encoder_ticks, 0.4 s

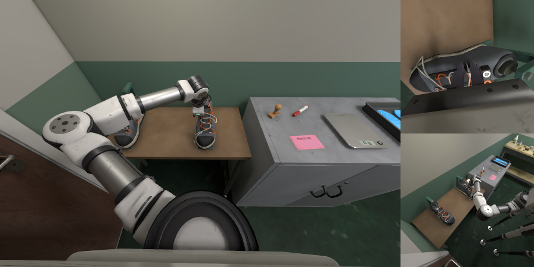R joints -61 99 89 117 103 72 -150, 771 16 137, 43 0 -90, 90 1 43, 15. Torso joints 615. Base. Camera 247 1 601, 63 1 -77, 1 -100 0
1351,3177,3061,3379,3222,2873,340,15,615,0,0,2048

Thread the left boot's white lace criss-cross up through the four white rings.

1354,3173,3066,3375,3226,2870,340,1,615,0,0,2048
